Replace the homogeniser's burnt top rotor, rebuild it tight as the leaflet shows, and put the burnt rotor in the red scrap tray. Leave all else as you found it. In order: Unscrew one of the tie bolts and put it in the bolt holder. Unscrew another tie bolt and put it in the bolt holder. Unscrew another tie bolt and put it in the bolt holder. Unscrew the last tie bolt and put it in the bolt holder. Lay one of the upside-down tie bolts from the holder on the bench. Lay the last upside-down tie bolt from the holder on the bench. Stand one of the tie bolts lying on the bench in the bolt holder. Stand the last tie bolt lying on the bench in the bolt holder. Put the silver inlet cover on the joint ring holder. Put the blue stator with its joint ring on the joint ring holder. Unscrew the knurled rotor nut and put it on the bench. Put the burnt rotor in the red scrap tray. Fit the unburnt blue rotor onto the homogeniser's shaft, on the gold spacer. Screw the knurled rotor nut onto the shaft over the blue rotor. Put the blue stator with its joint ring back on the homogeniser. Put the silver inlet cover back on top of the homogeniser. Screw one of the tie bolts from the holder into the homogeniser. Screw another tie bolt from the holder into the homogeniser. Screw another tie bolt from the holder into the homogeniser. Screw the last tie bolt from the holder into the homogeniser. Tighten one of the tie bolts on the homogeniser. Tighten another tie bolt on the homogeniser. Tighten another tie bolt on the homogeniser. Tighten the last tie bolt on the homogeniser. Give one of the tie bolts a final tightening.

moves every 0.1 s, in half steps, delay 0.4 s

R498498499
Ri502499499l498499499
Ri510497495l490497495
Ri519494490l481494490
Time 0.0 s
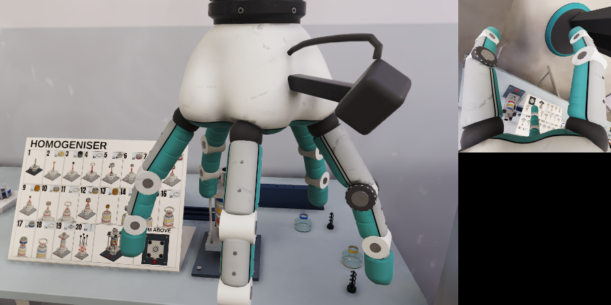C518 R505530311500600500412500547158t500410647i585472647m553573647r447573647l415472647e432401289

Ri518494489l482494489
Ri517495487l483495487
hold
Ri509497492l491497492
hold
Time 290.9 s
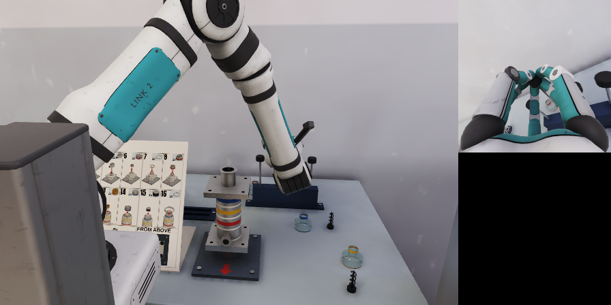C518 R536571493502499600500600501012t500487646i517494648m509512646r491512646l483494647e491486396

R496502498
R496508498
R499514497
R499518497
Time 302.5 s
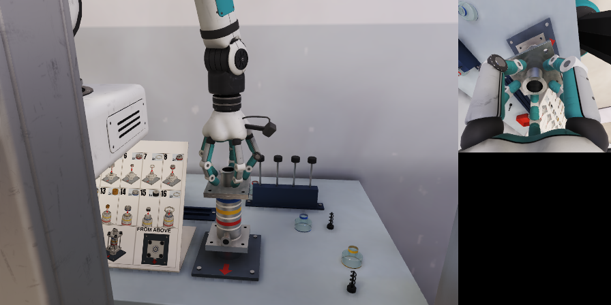C518 R499570431500600500401500490055t500465647i533489647m521529646r479529647l466489647e473415399

Rt500505500i498501500m497495500r504495500l505502500
Rt500505498i493502497m496495497r504494497l507502497
Rt500516491i478507486m487482487r514481486l522507487
Rt500523486i469510478m482475479r519474478l530510479
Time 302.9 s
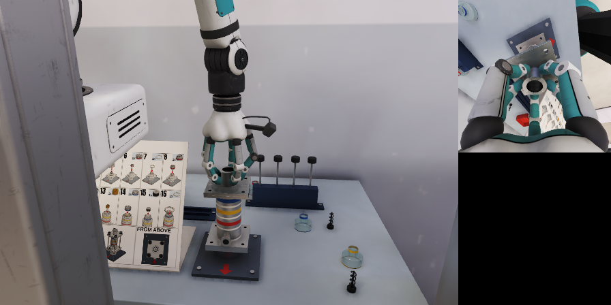C518 R499570431500600500401500490034t500475647i523492647m515521647r485520647l476492647e473415399

R501496498t500517490i476508485m486481486r514480485l523508486
R499480497
R500462500t500518490i474508484m486479485r515478484l524508485
R499458511t500520487i471509480m484477481r517475480l527510481
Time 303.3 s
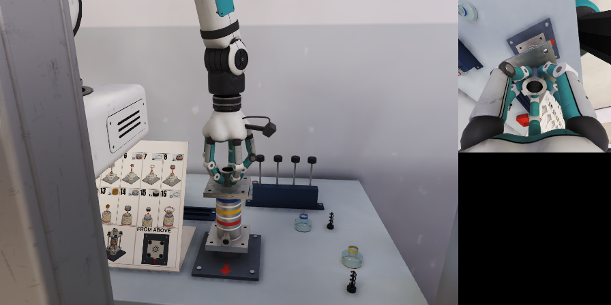C518 R499571431500600500401500490026t500479646i520493646m512517646r488517646l480493646e474415399

R499460527t500523485i468510477m482474478r519473477l530511478
R502476560t500524485i467511476m481473477r519472476l531511477
R504490590t500524485i467511475m481472476r520471475l532511476
R496506609t500524484i466512474r520471474l532511475
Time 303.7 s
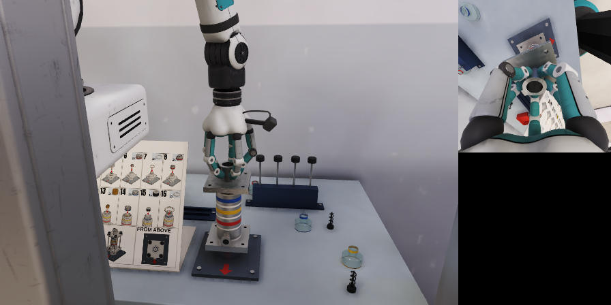C518 R499566432500600500401500490026t500479646i520493646m512517646r488517646l480493646e471412396

R488516616
R467532607
R448548592
R431560574t500525484m480471475r520470473l533512475
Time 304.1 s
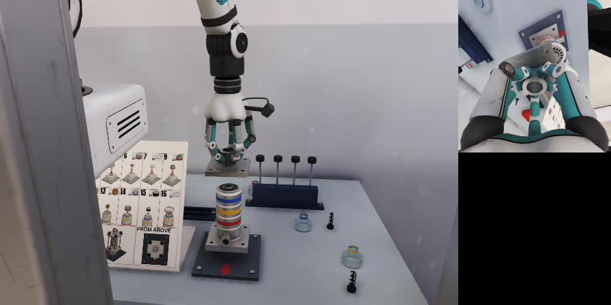C518 R499564449500600500401500490025t500480646i520493646m512517646r488517646l480493646e470416403

R421568562
R421574553
R429578548
R450580534
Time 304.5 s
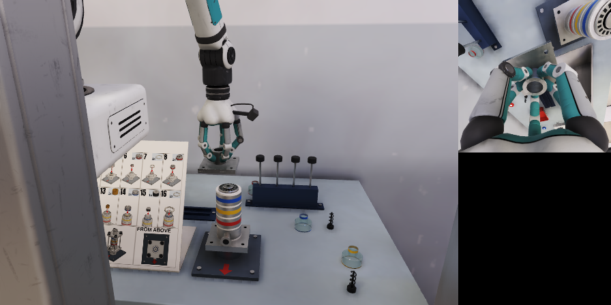C518 R490575470500600499401500490025t500480645i520493646m512517646r488517646l481493646e467427418

R470582518
R488580505
R498574499
R502556496
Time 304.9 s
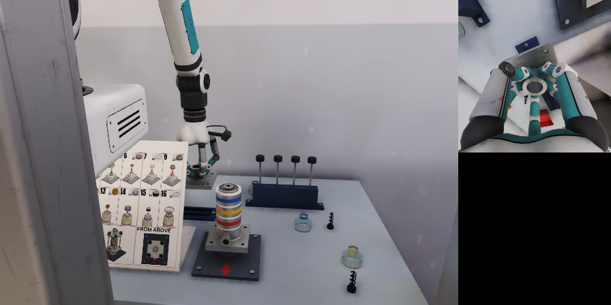C518 R475593481501600499401501490025t500480645i520493646m512517646r488517646l481493646e461442431

R502532496t500524484m481470475l532512475
R501510498
R501500498
hold
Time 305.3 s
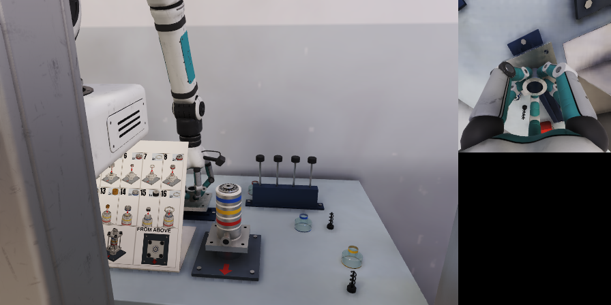C518 R473610482500600500401500490025t500480645i520493646m512517646r488517646l481493646e462455438

hold
Rt500525484i466513473m481470474r520469472
hold
hold
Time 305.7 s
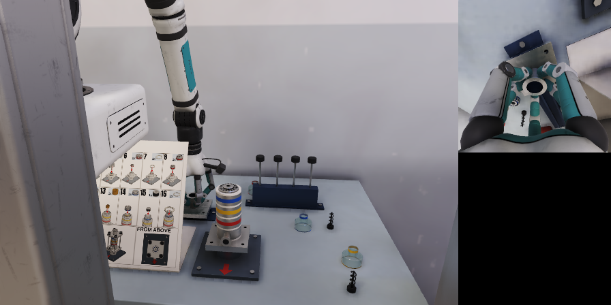C518 R473612482500600500401500490025t500480645i520493646m512517646r488517646l480493646e462457439

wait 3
R502494496
hold
R501494498
hold
R501498498t500520488i472511480m485475481r516474479l527511481
Rt500508496i488505494m494490494r507489494l511504494
Rt500499500i499500500m499500500r500500501l500500501
Ri500499500m500501500r500501500l499500500
R501500498i500500499r500500499
Rt500500499i500500499m500500499r500500499l500500499
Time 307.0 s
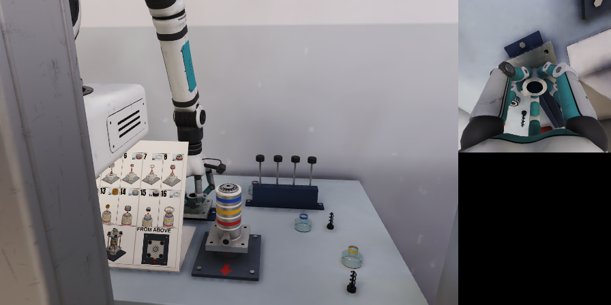C518 R473612482500600500401500490026t500479646i520493646m512517646r488518646l480493646e462457439

Rt500498499i502499499m501501499r499501499l498499499
Rt500493500i506498500m504505500r495505500l494498500
Rt500489501i511496500m507509500r492509500l489497500
Rt500488501i511496501m508510501r492510500l488496501
Rt500488501i511497501m507509501r493510501l488496501
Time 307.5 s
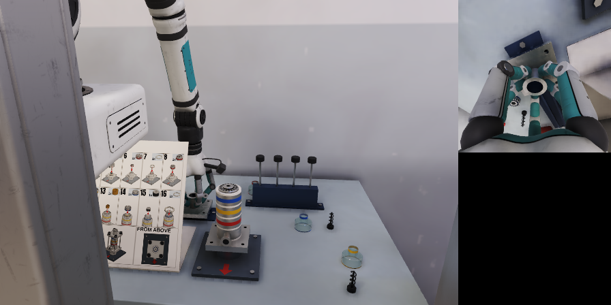C518 R473612482500600500401500490031t500477645i523493646m514520646r487520646l478493646e462458439

Rt500489500i510497500m507509500r494509500l489497500
Rt500492500i508498500m505507500r495507500l492498500
Rr497504500
Ri503499500
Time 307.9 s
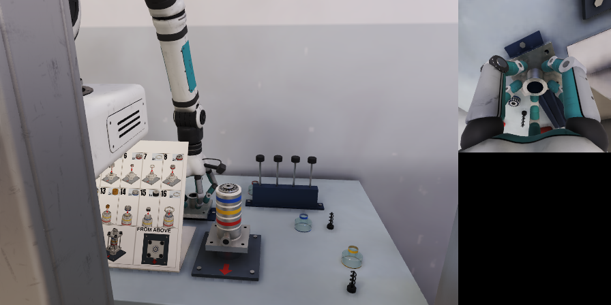C518 R473612482500600500401500490057t500463647i534489647m521530646r478530646l466489646e462458439

Rl499499500
R501496498
R501478498
R501456498
R504428497
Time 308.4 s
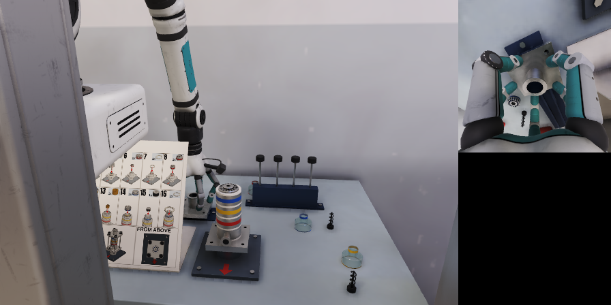C518 R473612482500600500401500490073t500455647i542486646m526536646r474536647l458487646e462458439

R509410491
R529404479
R549408467
R569412456
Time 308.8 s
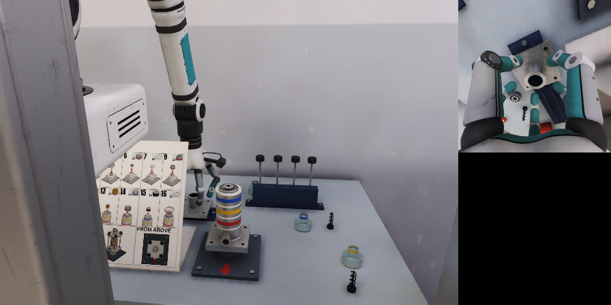C518 R474604482500600500401501490073t500455647i543486646m526536646r474536647l458486646e461450436

R582414449
R584420441
R577424432
R558440413
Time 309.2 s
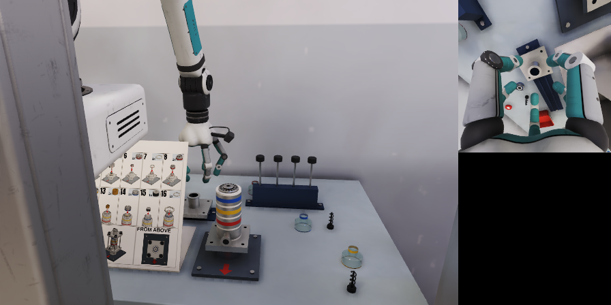C518 R483584476500600501401501490073t500455647i543486646m526536646r474536647l458486646e465434425

R538458396
R513478382
R499492379
R493506394
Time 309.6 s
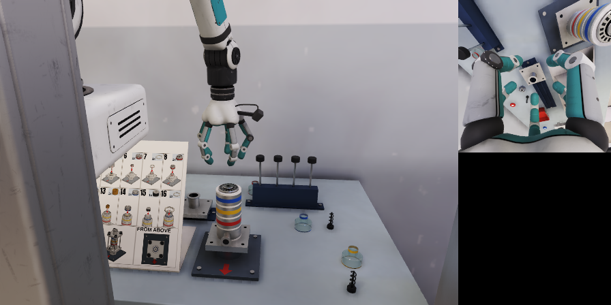C518 R499568461500600501401500490073t500455647i543486646m526536646r474536647l458486646e471422410

R493518419
R494544452
R498566478
R499570493
